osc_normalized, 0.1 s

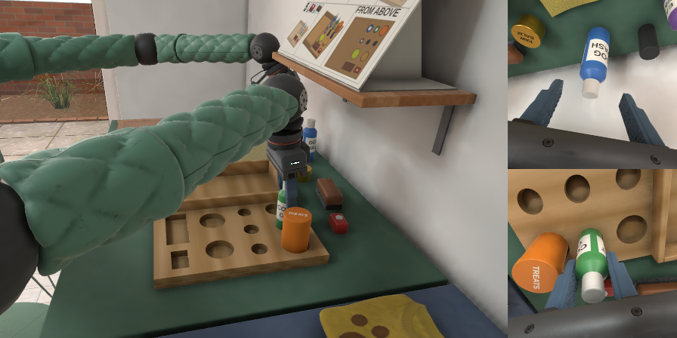R 826 -312 93, 14 0 -99, 1 100 0, 35. L 993 67 156, 47 -33 -82, 57 82 0, 71. Base. Camera 587 -893 460, 24 86 -44, 97 -25 4

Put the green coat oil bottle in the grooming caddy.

[0.000, 0.000, -0.010, 0.000, 0.000, 0.000, 0.50, 0.000, 0.000, 0.000, 0.000, 0.000, 0.000, -0.29, 0.000, 0.000, 0.000]
